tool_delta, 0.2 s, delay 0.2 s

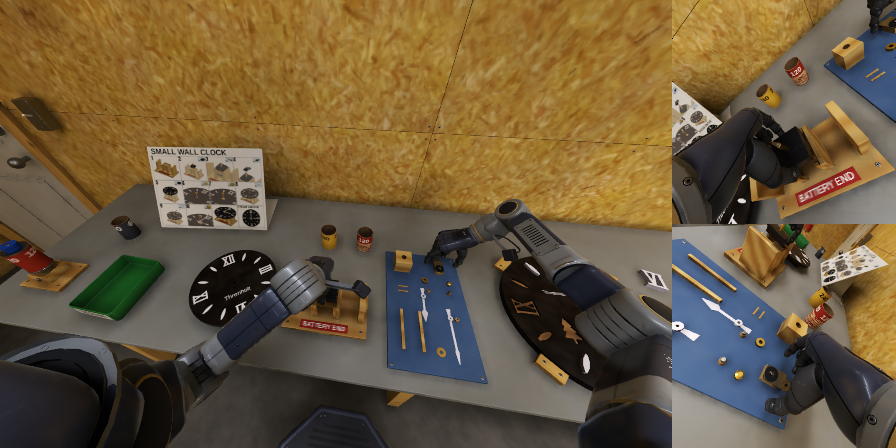R 334 590 421, -2 100 0, -99 -2 15, 50, tips 14 2 124, 15 91 126, 6 43 74, -10 41 66, -21 39 60. L -29 526 295, 0 100 0, -14 0 -99, 33, tips 15 -14 124, 15 -79 125, 6 -45 62, -10 -43 56, -22 -41 51. Base. Camera 635, 0 70 71, 100 0 0

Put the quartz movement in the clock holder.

R500500500500500500501t500500500m500500500r500500499l500501499 L500500513500502501485t501483497i502517497m500500500r500500500l501501500 B500500500
